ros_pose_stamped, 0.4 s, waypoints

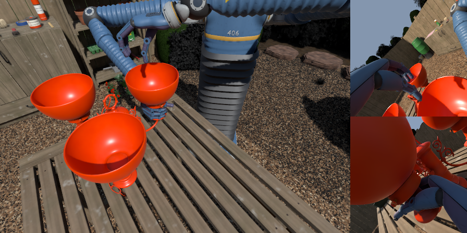R 584 -281 157, 41 91 -1, 91 -41 0, 25, tips 15 6 146, 22 50 141, 6 43 138, -10 54 137. L 603 -349 402, 8 -43 -90, -10 89 -44, 44, tips 15 -12 144, 23 -71 142, 6 -72 142, -10 -72 137. Camera 1110 -133 651, -70 -14 -70, -17 99 -3
right_pose: {position: {x: 0.5839, y: -0.2810, z: 0.1570}, orientation: {x: -0.596, y: -0.385, z: -0.593, w: 0.382}}
right_gripper: {position: 0.0248}
right_thumb: {thumb_x: 0.0145, thumb_y: 0.0064, thumb_z: 0.1455}
right_index: {index_x: 0.0221, index_y: 0.0497, index_z: 0.1406}
right_middle: {middle_x: 0.0057, middle_y: 0.0427, middle_z: 0.1382}
right_ring: {ring_x: -0.0100, ring_y: 0.0543, ring_z: 0.1371}
left_pose: {position: {x: 0.6031, y: -0.3494, z: 0.4016}, orientation: {x: -0.059, y: 0.973, z: -0.223, w: 0.026}}
left_gripper: {position: 0.0442}
left_thumb: {thumb_x: 0.0153, thumb_y: -0.0123, thumb_z: 0.1442}
left_index: {index_x: 0.0228, index_y: -0.0714, index_z: 0.1421}
left_middle: {middle_x: 0.0059, middle_y: -0.0715, middle_z: 0.1421}
left_ring: {ring_x: -0.0103, ring_y: -0.0719, ring_z: 0.1371}

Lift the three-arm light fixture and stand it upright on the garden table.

right_pose: {position: {x: 0.5839, y: -0.2811, z: 0.1551}, orientation: {x: -0.593, y: -0.383, z: -0.595, w: 0.383}}
right_gripper: {position: 0.0095}
right_thumb: {thumb_x: 0.0132, thumb_y: 0.0202, thumb_z: 0.1464}
right_index: {index_x: 0.0197, index_y: 0.0344, index_z: 0.1346}
right_middle: {middle_x: 0.0057, middle_y: 0.0426, middle_z: 0.1381}
right_ring: {ring_x: -0.0104, ring_y: 0.0522, ring_z: 0.1359}
left_pose: {position: {x: 0.6737, y: -0.3983, z: 0.4126}, orientation: {x: 0.171, y: 0.971, z: -0.166, w: -0.018}}
left_thumb: {thumb_x: 0.0153, thumb_y: -0.0108, thumb_z: 0.1436}
left_index: {index_x: 0.0228, index_y: -0.0713, index_z: 0.1421}
left_middle: {middle_x: 0.0059, middle_y: -0.0714, middle_z: 0.1420}
